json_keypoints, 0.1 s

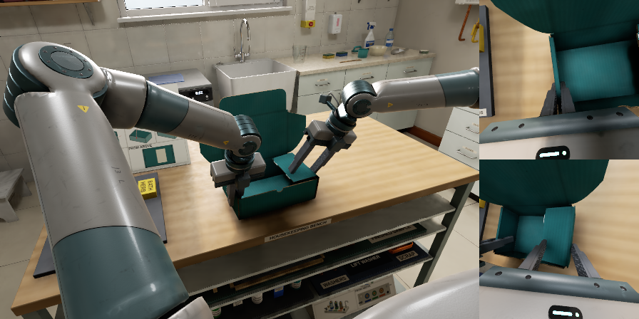R 645 -121 83, 32 33 -89, 7 -94 -33, 64. L 628 98 35, 35 4 -94, 9 -100 -1, 9. Base. Camera 17 220 539, 84 -20 -51, -26 -97 -5
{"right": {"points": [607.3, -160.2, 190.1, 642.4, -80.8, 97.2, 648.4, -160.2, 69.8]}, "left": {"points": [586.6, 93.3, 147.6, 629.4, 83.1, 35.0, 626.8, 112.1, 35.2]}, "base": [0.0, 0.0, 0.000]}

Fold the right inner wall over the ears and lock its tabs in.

{"right": {"points": [605.8, -129.5, 177.5, 643.6, -84.2, 66.8, 649.0, -157.1, 63.0]}, "left": {"points": [587.1, 93.2, 146.1, 629.5, 84.5, 33.4, 627.1, 110.9, 33.6]}}
